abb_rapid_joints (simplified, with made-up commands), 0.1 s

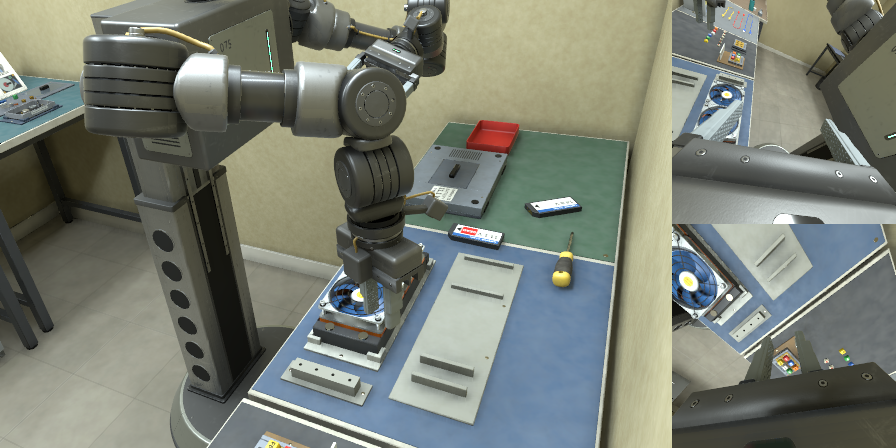R joints 114 42 -121 92 -75 16 -107, 557 -378 212, 2 0 -100, 90 -43 2, 31. L joints 58 40 -34 133 -64 27 -84, 350 69 336, -28 -88 -38, -95 20 24, 110. Torso joints 756. Base. Camera 779 -900 717, -40 74 -54, 90 43 -7
T_ROB_R: MoveAbsJ [114.2,42.4,-120.9,92.3,-74.5,16.1,-107.1], v10, fine, tool0;
T_ROB_R: g_MoveTo 30.9;
T_ROB_L: MoveAbsJ [57.6,40.1,-34.1,132.7,-64.5,27.1,-83.8], v10, fine, tool0;
T_ROB_L: g_MoveTo 110.0;
Set_torso [755.9];
Set_base [0.0,0.0,0.0];

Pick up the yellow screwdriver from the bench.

T_ROB_R: MoveAbsJ [114.3,42.3,-120.8,92.4,-74.6,16.0,-107.0], v400, fine, tool0;
T_ROB_L: MoveAbsJ [57.6,40.2,-34.1,132.8,-64.4,27.1,-83.8], v200, fine, tool0;
Set_base [0.1,0.0,-5.6];
